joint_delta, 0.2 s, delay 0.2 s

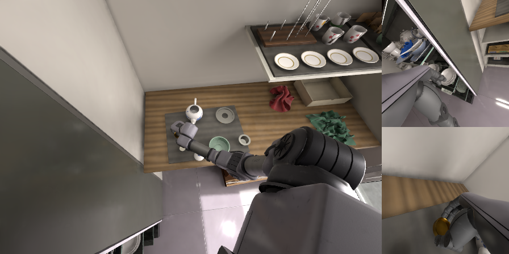R joints 3 8 67 -5 -35 21, 479 -364 69, 0 0 -100, 96 -27 0, 39, tips 15 18 124, 23 72 126, 5 73 125, -12 41 57, -27 39 52. L joints -53 2 115 1 -30 2, 130 280 111, -9 0 -100, -100 0 9, 96, tips 15 12 123, 26 -105 124, 5 -106 125, -16 -106 122, -40 -102 103. Torso joints 745. Base. Head -60 63. Camera 192 -54 988, 23 -39 -89, -86 -51 0

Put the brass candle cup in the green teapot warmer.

R331536712448425655485t501515498i499492498m500494498r500501499l500501499 L500500500499500500500t500500500 B500500500 E501500
